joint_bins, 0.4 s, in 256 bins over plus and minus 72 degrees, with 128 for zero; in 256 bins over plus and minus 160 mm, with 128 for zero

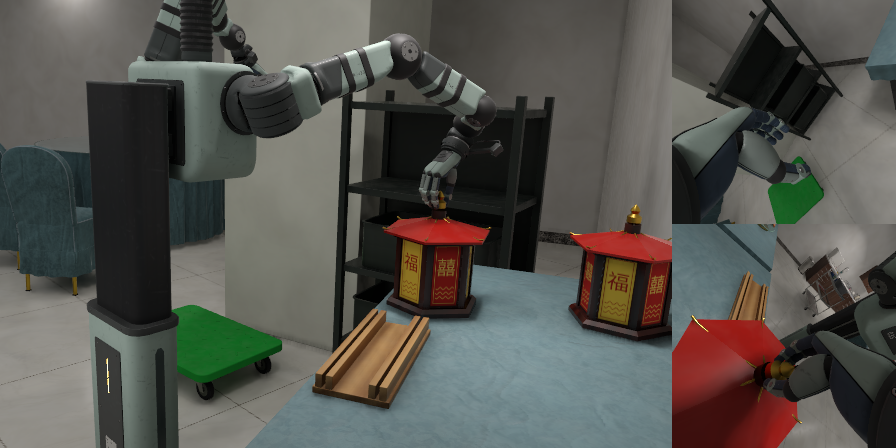R joints 117 15 -22 62 -70 -89 -130, 456 -346 242, 0 0 -100, -99 12 0, 22, tips 13 20 104, 18 55 105, 4 55 105, -10 48 102. L joints 170 -19 -38 123 -41 -17 -1, 452 266 429, 0 -1 -100, -100 0 0, 51, tips 13 -7 104, 18 -71 105, 3 -71 105, -11 -71 102. Torso joints 837. Base. Camera -672 -1080 487, 71 66 -22, 69 -73 4

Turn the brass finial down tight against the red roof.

134 145 143 135 152 133 148 21 128 129 127 128 127 128 128 127 128 128 128 128 128 128 128 128 128 128 128 164 128 128 128 128 128 128 128 128 128 128 128 128 128 128 128 128
